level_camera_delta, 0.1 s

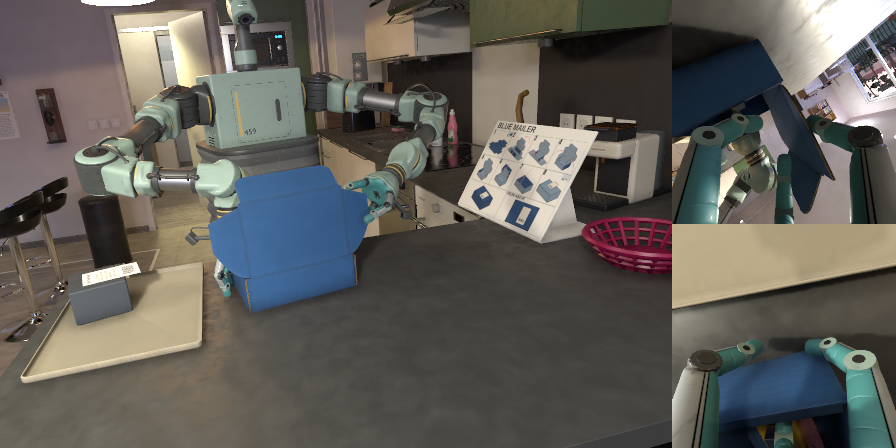R -261 432 977, -5 100 -6, 42 7 90, 55, tips 0 -35 147, 31 18 146, -31 17 147. L 17 307 1019, -61 37 -70, 74 -5 -67, 56, tips 0 37 147, 31 -18 146, -31 -18 147. Base. Camera 451, -3 30 95, 100 9 0

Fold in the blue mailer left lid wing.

R498510500500500503513t500500500i499500500m481507504 L475495514512486515499t500498500i500500500m500500500 B500500500
